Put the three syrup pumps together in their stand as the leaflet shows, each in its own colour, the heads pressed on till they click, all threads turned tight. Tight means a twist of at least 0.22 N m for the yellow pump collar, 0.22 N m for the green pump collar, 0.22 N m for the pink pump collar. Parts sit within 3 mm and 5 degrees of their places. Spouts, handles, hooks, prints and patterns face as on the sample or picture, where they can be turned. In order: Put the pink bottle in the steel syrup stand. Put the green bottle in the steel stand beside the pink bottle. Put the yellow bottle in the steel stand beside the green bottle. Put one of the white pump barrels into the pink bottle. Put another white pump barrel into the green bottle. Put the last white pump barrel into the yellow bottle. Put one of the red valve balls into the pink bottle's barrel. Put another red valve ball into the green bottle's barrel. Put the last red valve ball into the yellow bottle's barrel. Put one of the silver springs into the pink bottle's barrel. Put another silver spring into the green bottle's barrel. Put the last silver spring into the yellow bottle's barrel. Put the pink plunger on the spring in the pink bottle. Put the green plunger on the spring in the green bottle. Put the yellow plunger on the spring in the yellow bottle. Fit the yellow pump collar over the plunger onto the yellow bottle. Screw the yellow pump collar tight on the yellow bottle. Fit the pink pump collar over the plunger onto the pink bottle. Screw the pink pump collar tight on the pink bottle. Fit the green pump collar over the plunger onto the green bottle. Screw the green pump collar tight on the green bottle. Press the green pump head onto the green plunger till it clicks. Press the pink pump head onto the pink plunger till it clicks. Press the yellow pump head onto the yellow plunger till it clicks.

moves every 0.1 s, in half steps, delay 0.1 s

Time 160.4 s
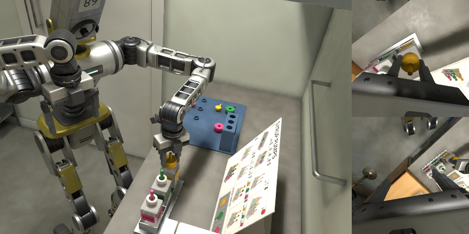C537 R439631413500600500575500566110e369589406 L504696444500600500591500541042e531640511

L500500500500598500500
L500500500500562500500
hold
L500500500500504500500
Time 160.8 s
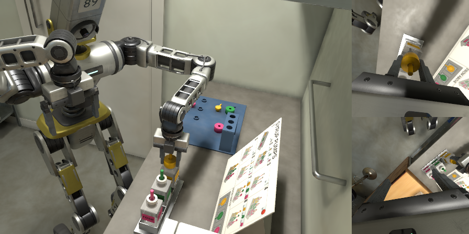C537 R439631413500600500575500566110e369590406 L504696444500600500597500477042e531639511

hold
hold
L500500500500456500510
L500500500500412500500
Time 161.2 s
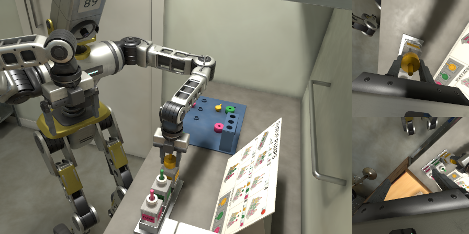C537 R439631413500600500575500566110e369590406 L504696444500600500598500479043e531639511

L500500500500396500500
L500500500500396500500
L500500500500394500500
L500500500500394500500
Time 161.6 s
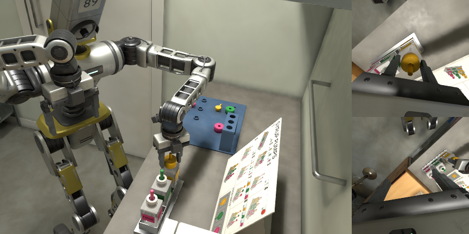C537 R439631413500600500575500566110e369590406 L504696444500600500585500552052e531639511

L500500500500394500500
L500500500500394500500
L500500500500394500500
L500500500500396500500
